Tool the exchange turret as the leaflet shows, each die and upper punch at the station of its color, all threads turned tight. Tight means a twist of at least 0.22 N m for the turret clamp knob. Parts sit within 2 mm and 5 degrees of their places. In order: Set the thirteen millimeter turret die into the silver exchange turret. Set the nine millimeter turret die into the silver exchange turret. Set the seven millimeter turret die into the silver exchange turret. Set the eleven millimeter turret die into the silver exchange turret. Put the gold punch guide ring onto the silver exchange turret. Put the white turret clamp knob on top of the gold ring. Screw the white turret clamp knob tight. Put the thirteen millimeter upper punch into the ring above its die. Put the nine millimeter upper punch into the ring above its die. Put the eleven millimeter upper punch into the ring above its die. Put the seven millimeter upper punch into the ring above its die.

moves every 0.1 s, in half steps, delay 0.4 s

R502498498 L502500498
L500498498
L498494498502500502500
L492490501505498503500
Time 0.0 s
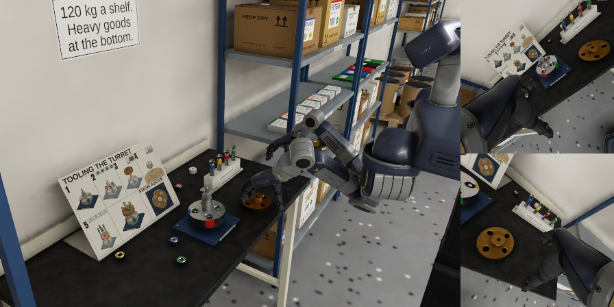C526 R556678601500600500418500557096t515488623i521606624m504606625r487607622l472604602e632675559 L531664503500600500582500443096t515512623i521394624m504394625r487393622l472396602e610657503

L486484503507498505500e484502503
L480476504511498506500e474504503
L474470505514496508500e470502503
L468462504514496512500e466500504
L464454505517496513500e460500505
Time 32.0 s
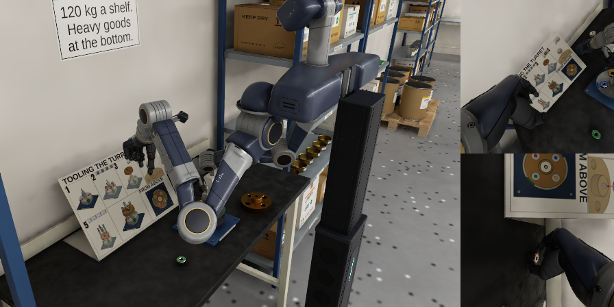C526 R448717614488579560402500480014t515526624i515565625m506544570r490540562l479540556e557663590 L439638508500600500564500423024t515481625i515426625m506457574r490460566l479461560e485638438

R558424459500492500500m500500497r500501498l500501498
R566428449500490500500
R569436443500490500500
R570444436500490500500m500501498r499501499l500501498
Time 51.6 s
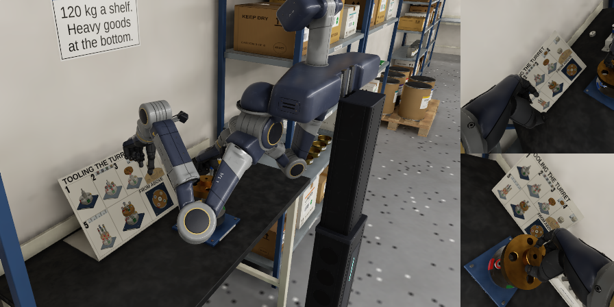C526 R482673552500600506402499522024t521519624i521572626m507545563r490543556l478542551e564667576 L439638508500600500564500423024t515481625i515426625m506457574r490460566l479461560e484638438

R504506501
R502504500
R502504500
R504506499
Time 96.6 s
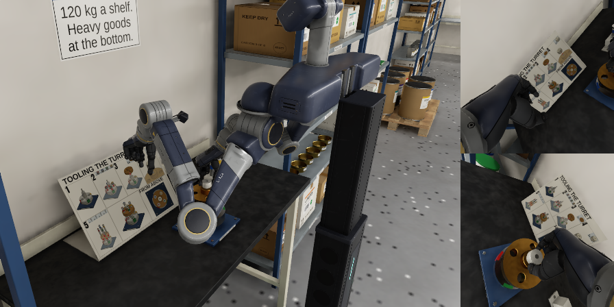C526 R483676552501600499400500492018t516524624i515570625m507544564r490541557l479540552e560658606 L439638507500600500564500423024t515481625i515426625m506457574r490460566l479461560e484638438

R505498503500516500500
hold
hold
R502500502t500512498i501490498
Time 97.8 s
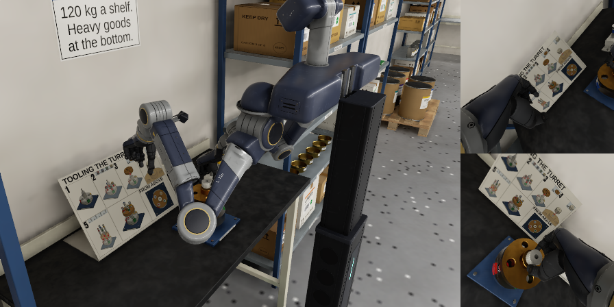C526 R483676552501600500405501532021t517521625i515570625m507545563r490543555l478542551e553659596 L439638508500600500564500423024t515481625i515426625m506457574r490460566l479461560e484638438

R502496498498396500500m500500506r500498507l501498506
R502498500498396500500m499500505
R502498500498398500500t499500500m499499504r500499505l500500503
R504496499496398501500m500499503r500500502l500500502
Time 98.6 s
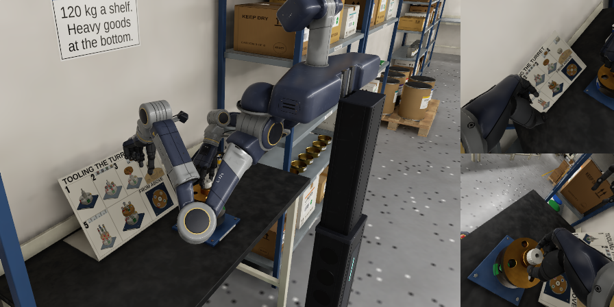C526 R483676552500600501463501407024t516519625i515573625m506543572r490540564l478540557e553646618 L439638508500600500564500423024t515481625i515426625m506457574r490460566l479461560e484638438

R504498499500428500500
R504498501500458500500r500500501
R504500501500484500500
hold
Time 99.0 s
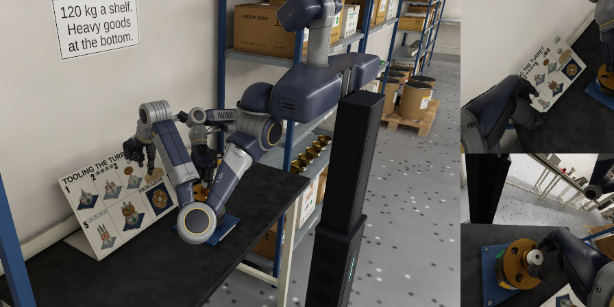C526 R483676552500600500537500407024t515519625i515574625m506543573r490541565l479540559e536636614 L439638508500600500564500423024t515481625i515426625m506457574r490460566l479461560e484638438

hold
hold
R502498500
hold
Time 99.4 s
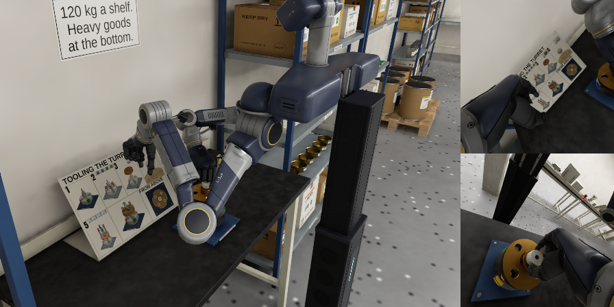C526 R483676552500600500561500421024t515519625i515574625m506543574r490541566l479540559e529630609 L439638507500600500564500423024t515481625i515426625m506457574r490460566l479461560e485638438

R502498500
hold
hold
Rt500505500i500497501
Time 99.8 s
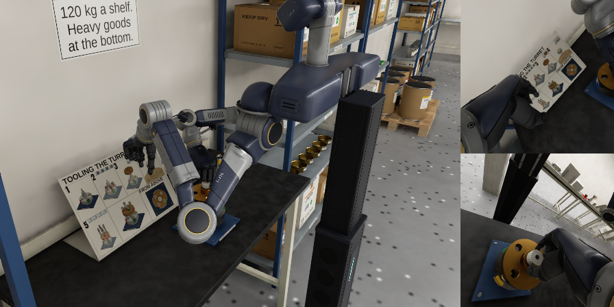C526 R483676552500600500561500421024t515519625i515574625m506543574r490541566l479540559e528630609 L439638508500600500564500423024t515481625i515426625m506457574r490460566l479461560e484638438

R504498501500502500500t500506500i500496501
Rt500506500i500495500
R504498501500506502500t500500499i500493500
R504498499500522500500t500502499i500497499
R502500500500544500500t501508498i501493498m500500499r500500499
R502500502500570500500t501515498i501489497m500500497r500500497l500500498e553532535
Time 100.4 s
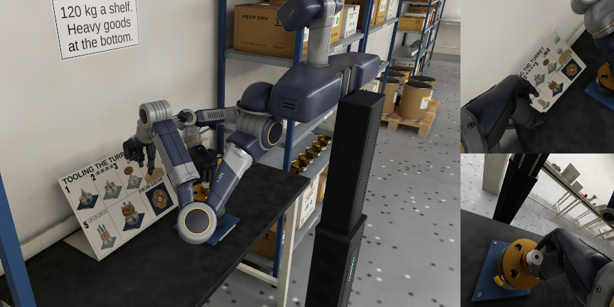C526 R483676552500600500560500420020t515522625i515572626m506543574r490541566l479540559e528630609 L439638508500600500564500423024t515481625i515426625m506457574r490460566l479461560e484638438

R503498504500590500500t502517496i501485496
R502498502500598500500m500500497r500500497l500500497
R502498502500600500500t503514497i502484496m500500497r500500497
R500498502500600500500t502514497m500500497r500500497l501501498e569540512
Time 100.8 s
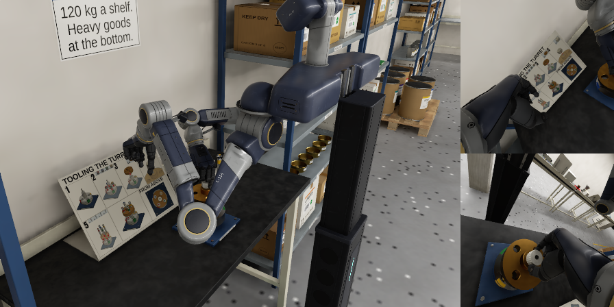C526 R483676552500600500546500411019t514523624i516569626m506543574r490541566l479540559e532633612 L439638507500600500564500423024t515481625i515426625m506457574r490460566l479461560e484638438

R500498502500600500500m500500497r500500497l501501498
R502498502500600500500
R502500502500600500500m500500497r500501497l500500498
R503500504500600500500
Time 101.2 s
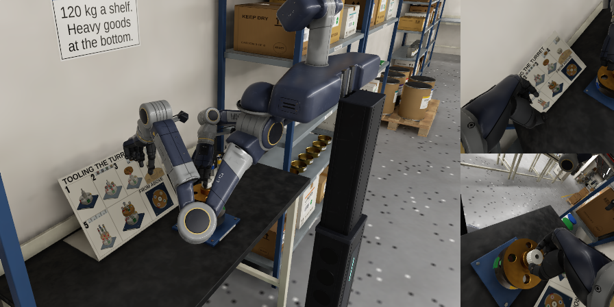C526 R483676552500600500468500405017t515525624i515569626m506543569r490540562l479540556e552645619 L439638508500600500564500423024t515481625i515426625m506457574r490460566l479461560e484638438

R503498504500602500500m500500497r500501497l500500498
R503500504502602498500
R503500504502600500500
R503500504502588500500m500501499r499501499l500501499e451500452
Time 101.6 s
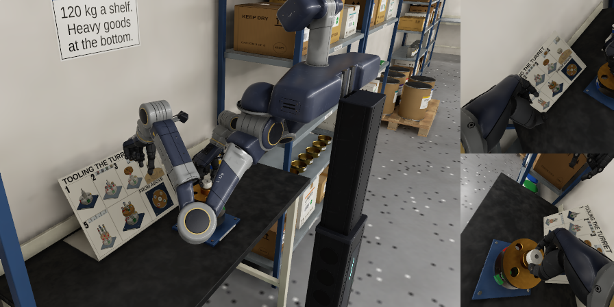C526 R483676552500600500412500453017t515525624i516569626m506543566r490541559l479541553e560654612 L439638508500600500564500423024t515481625i515426625m506457574r490460566l479461560e484638438

R503500504502572500500
R503500504502542500500
R503500504500514500500
R503498504500502500500
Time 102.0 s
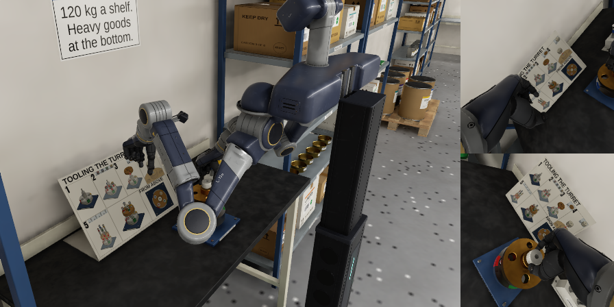C526 R483676552500600499401500517017t515524624i516569626m506543564r490542557l479541552e556658601 L439638507500600500564500423024t515481625i515426625m506457574r490460566l479461560e484638438

hold
hold
R503500504t500512497i501489497
R503500504500494500500t500504499i500496499
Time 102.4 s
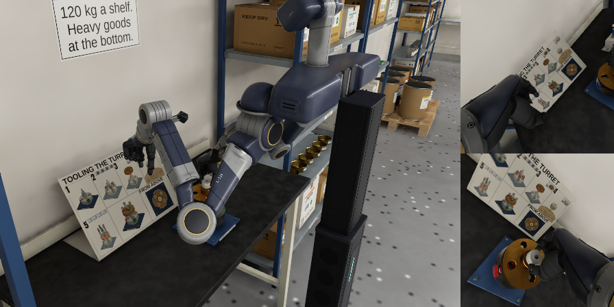C526 R483676552500600500413500549018t516524625i516568625m506544563r490542556l478542551e549658596 L439638507500600500564500423024t515481625i515426625m506457574r490460566l479461560e484638438

R503500504500478500500t500499500i500501500
R504500501500456500500t500498500i500503500
R504500501500430500500t499497500i500504500e541500545
R502498500498410500500t499497500i500504500
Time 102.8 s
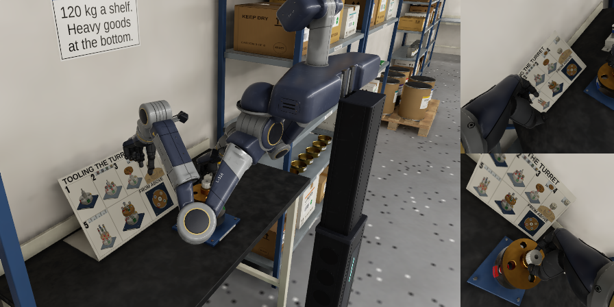C526 R483676552500600500413500549018t516523625i516568625m506544563r490542556l478542551e549658596 L439638507500600500564500423024t515481625i515426625m506457574r490460566l479461560e484638438

R502496500498402502500e536482561
R504496497498400502500m500499505r500500503l500499501
R502498498498400502500t499500500m500500506r500499504l501498505
R502498500498400502500m500501507r500500505l500499504
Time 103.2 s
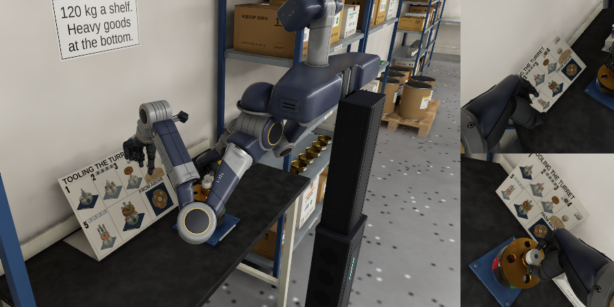C526 R483676552501600500400501503024t516520625i515573625m506544563r490542556l478542551e557657604 L439638508500600500564500423024t515481625i515426625m506457574r490460566l479461560e484638438

R502498500498402500500m500500506r500500504l500499503
R502496500496402501500t500501500m500499505r500500503l500500502
R504496499496400501500
R504496499498400500500r500500502l501500502
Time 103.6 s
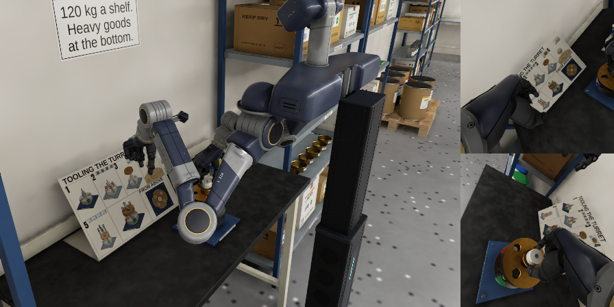C526 R483676552500600501425501434025t515519625i515574625m506544569r490542560l478540555e558650616 L439638508500600500564500423024t515481625i515426625m506457574r490460566l479461560e484638438

R502496498498402502500r500500502
R502498498498404502500l500500502
R504498499498414500500r500499501e429456466
R504498499498430500500r500499501l500500501
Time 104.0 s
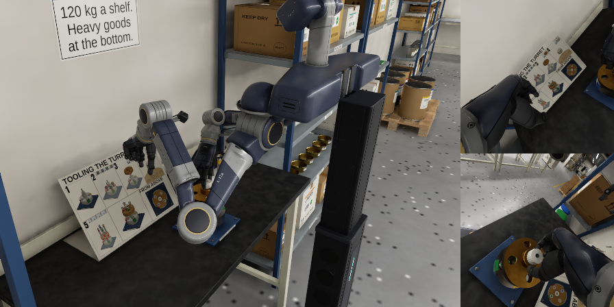C526 R483676552501600501480501402024t515520625i515574625m506543574r490542563l478540557e549642619 L439638508500600500564500423024t515481625i515426625m506457574r490460566l479461560e484638438

R504498501500460500500
Rr500499501
R504500501
hold
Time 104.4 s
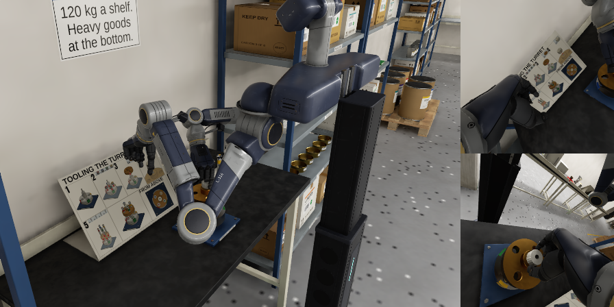C526 R483676552500600500551500414024t515520625i515574625m506543574r490541565l478540559e531631612 L439638507500600500564500423024t515481625i515426625m506457574r490460566l479461560e484638438

hold
hold
R502500500
hold
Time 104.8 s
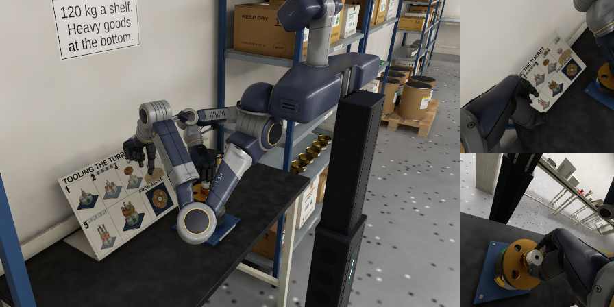C526 R483676552500600500555500417024t515520625i515574625m506543574r490540566l478540559e530630611 L439638508500600500564500423024t515481625i515426625m506457574r490460566l479461560e484638438

R504500501
R504500501
hold
hold
Rt500506500i500495500
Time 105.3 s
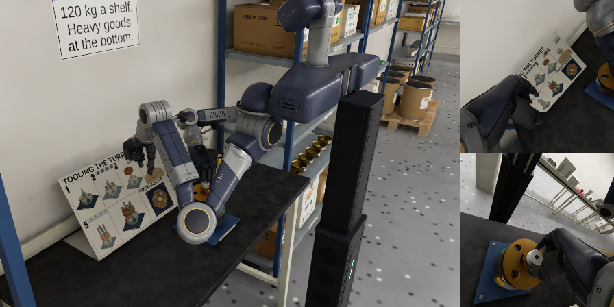C526 R483676552500600500555500417024t515520625i515574625m506543574r490540566l478540559e530630611 L439638507500600500564500423024t515481625i515426625m506457574r490460566l479461560e484638438

hold
Rt500506500i500495500
R502500500500504500500t500500499i500495500
R504500499500522500500t500505499i500496499
R504498499500542500500t501511498i501491498m500500498r500501498l501500499
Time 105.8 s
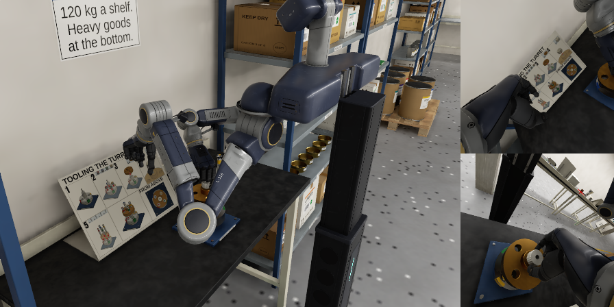C526 R483676552500600500555500417020t515522625i515572626m506543574r490540566l478540559e530630611 L439638508500600500564500423024t515481625i515426625m506457574r490460566l479461560e484638438

R502498502500566500500t501517496i501487496m500500497r500500497l501500497e551526533
R502498502500586500500t502516496i501487496m500500497r500500497
R502498502500594500500t502516496i501486496m500500497r500500497
R502498502500596500500m500500497r500500497l501500498
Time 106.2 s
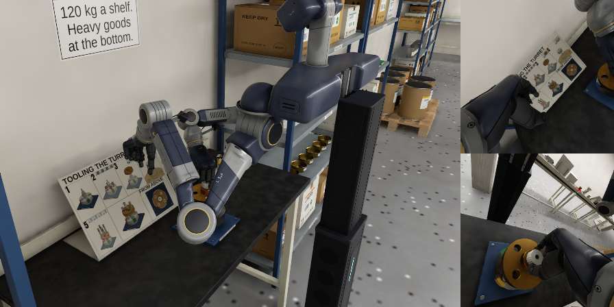C526 R483676552501600500545500411018t514523624i515569626m506543574r490540566l478540559e533633613 L439638507500600500564500423024t515481625i515426625m506457574r490460566l479461560e484638438

R502498502500596500500m500500497r500500497l501501498e565536512
R500498502500596500500
R500498502500596500500t502514497m500500497r500501497l500500498
R503498504500596500500
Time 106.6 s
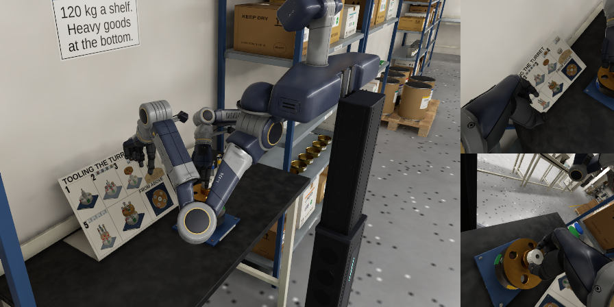C526 R483676552501600500483500401016t515525624i515570625m507543570r490540562l479540556e549642619 L439638508500600500564500423024t515481625i515426625m506457574r490460566l479461560e484638438

R503498504500596500500m500500497r500501497l500500498
R501498504502596500500
R501498504502596500500
R503498504502596500500t500514496i502485496m500501499r500501499l500501499
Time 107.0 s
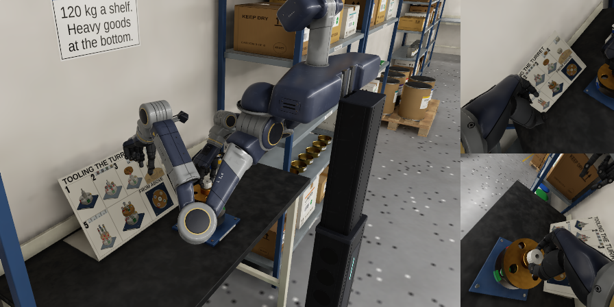C526 R483676552501600500423500437016t515525624i515570625m507543566r490541559l479540553e559650616 L439638507500600500564500423024t515481625i515426625m506457574r490460566l479461560e484638438

R503500506502586500500e456506449
R503500506502568500500
R503498504500540502500m500501499r499501499
hold
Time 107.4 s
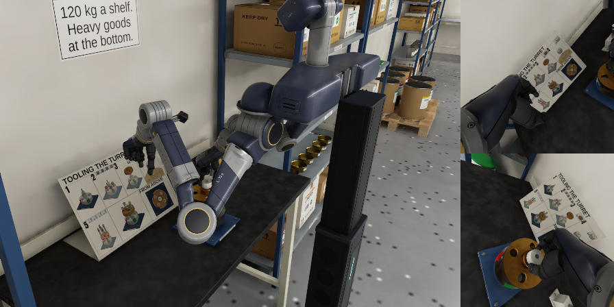C526 R483676551501600499400501494016t516525624i515570625m507543564r490541557l479540552e558656607 L439638507500600500564500423024t515481625i515426625m506457574r490460566l479461560e484638438

R503498506500502500500
hold
R504498501500500500500
Rt499516497i502486497
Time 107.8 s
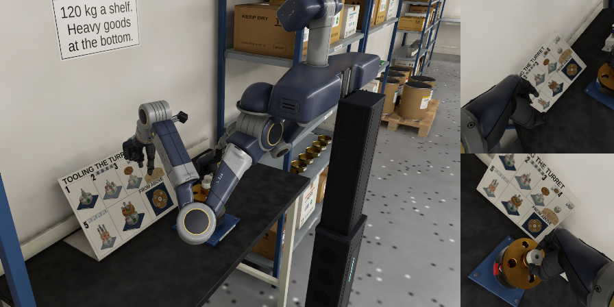C526 R483676551500600500410500543017t516524624i515569625m507545563r490542556l478541551e551657598 L439638507500600500564500423024t515481625i515426625m506457574r490460566l479461560e484638438

hold
hold
R504498501500500500500
hold
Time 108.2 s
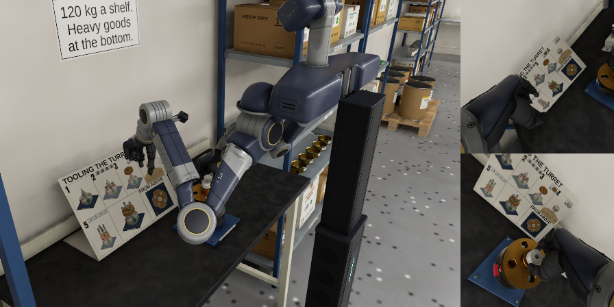C526 R483676552499600499410500544018t516524624i515569625m507545563r490543556l478541551e550657598 L439638507500600500564500423024t515481625i515426625m506457574r490460566l479461560e484638438

R502500502t499514496
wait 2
R503500504500498500500t499507499i501493499
R503500504502496500500t500500501i500501500
R503500504502484500500t500499500i500502500
R503500504500464500500t500498500i500503500
R502500502500438500500t500497499i500504500
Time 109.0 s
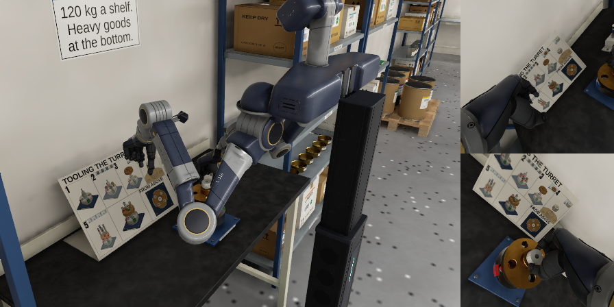C526 R483676551499600499411500545017t516525625i516570625m507545563r490543556l478541551e550657598 L439638507500600500564500423024t515481625i515426625m506457574r490460566l479461560e484638438

R502498500500414500500i500502500e539488556
R502498500498400500500t500498500
R502496500498396500500m500499504r500500503l500499502
R504496497498396502500t499499500m500498507r500499504l501498505
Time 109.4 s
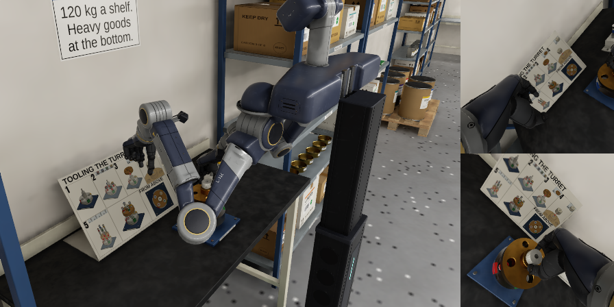C526 R483676552500600500404500527022t516522625i516572626m507545563r490543556l478541551e555658602 L439638507500600500564500423024t515481625i515426625m506457574r490460566l479461560e484638438

R504498497498396502500m500499508r500498507
R502498500498396500500i499500500m500500506l500499502
R502496500498396500500m500500505r500501503l500500502
R502496498496396501500r500500502
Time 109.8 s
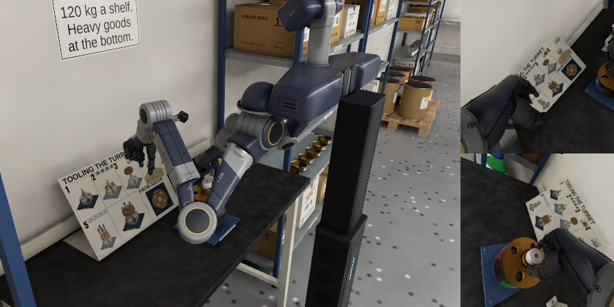C526 R483676552501600501410501456025t516519625i516574626m507544565r490542558l478541552e559651615 L439638508500600500564500423024t515481625i515426625m506457574r490460566l479461560e484638438

R504498497496398501500r500500502
R504498497498406500500l500500502
R504498497498418502500r500500501e432460472
R504498499498444500500r500499501
